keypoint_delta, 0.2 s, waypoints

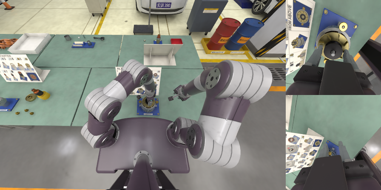R 260 630 335, 9 93 35, 60 24 -77, 35. L 50 757 348, 0 100 0, 20 0 -98, 70. Base. Head 0 62. Camera 910, 0 88 47, 100 0 0

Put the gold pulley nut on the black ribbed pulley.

R500500500 L500494500500500500500500500 B500500500 E500500
